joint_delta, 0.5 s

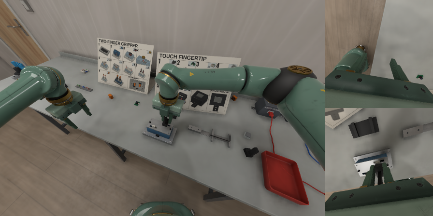R joints 99 17 -95 98 -123 102 73, 462 -20 104, -1 1 -100, -39 -92 -1, 21. L joints 57 61 -42 109 121 -130 -28, 463 360 103, 0 0 -100, 92 -38 0, 66. Torso joints 271. Base. Head 0 48. Camera 173 0 504, 67 0 -75, 0 -100 0

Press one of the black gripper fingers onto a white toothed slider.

R491491494488497490488479 B500500500 E500500
